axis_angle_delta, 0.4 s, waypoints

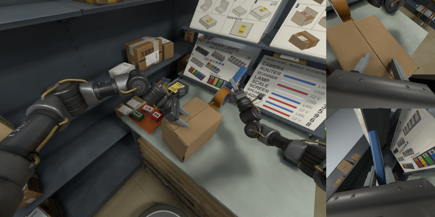R 737 -390 264, 91 25 34, 42 -54 -73, 22. L 512 -109 212, -8 -71 -70, -99 11 0, 60. Base. Head 0 47. Camera 130 0 695, 68 0 -73, 0 -100 0

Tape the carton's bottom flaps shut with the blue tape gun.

right position: -0.2 0.2 0.2; rotation: 0.79 0.54 0.29 1.1; gripper: 0.0
left position: 0.0 0.1 -1.1; rotation: 0.99 0.08 -0.09 0.3; gripper: 6.0
base: 0.0 0.0 0.0
